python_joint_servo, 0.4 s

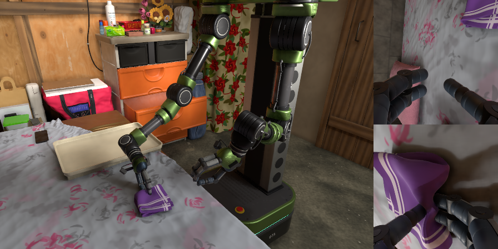R joints -6 30 35 81 -80 66, 590 23 490, 0 61 -79, 0 -79 -61, 4, tips 0 -17 146, 12 4 146, -12 3 147. L joints 23 -6 125 18 -107 -28, 517 288 691, 82 -26 -51, -53 0 -85, 20, tips 0 19 146, 12 -18 146, -12 -18 146. Torso joints 368. Base. Camera 911 847 1192, -48 -77 -41, -85 53 0
right.servo_j([-0.099, 0.519, 0.612, 1.420, -1.395, 1.155])
right.gripper.move(0.004)
right.move_thumb(0.000, -0.017, 0.146)
right.move_index(0.012, 0.004, 0.146)
right.move_middle(-0.012, 0.003, 0.147)
left.servo_j([0.406, -0.106, 2.182, 0.313, -1.865, -0.480])
left.gripper.move(0.020)
left.move_thumb(0.000, 0.019, 0.146)
left.move_index(0.012, -0.018, 0.146)
left.move_middle(-0.012, -0.018, 0.146)
torso.move(0.368)
base.move(0.000, 0.000, 0.000)

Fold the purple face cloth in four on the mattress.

right.servo_j([-0.106, 0.509, 0.640, 1.419, -1.391, 1.175])
right.gripper.move(0.013)
right.move_thumb(0.000, -0.020, 0.145)
right.move_index(0.012, 0.018, 0.146)
right.move_middle(-0.012, 0.018, 0.146)
